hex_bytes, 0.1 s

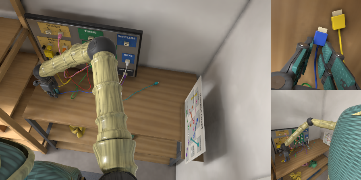R -430 1160 655, 4 100 0, 18 -1 98, 21. Camera 1954, 7 85 52, 100 -8 0

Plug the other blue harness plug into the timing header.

7907057637F181D90DFFF
